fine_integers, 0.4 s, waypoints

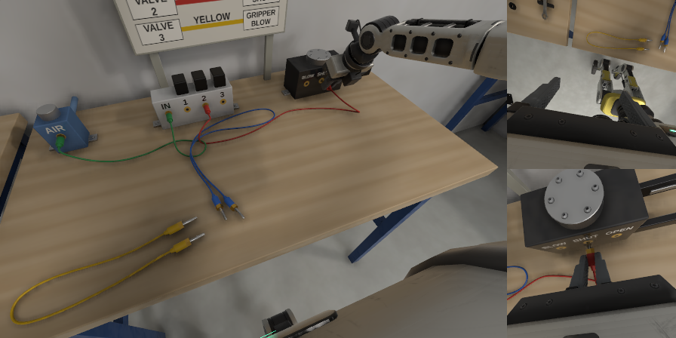R 617 -449 58, 54 0 -84, 0 -100 0, 14. L 198 277 351, 0 0 -100, 0 -100 0, 110. Base. Head -20 52. Camera 110 -26 434, 58 -21 -78, -34 -94 0
61719,-44879,5793,-30134,-67,-8858,1372,19844,27747,35119,-31413,-7,-14,11000,0,0,0,-3503,8996

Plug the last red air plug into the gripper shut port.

63761,-44931,5788,-30048,79,-9132,3,19897,27740,35107,-31414,-6,-3,11000,10,-4,0,-3508,8996
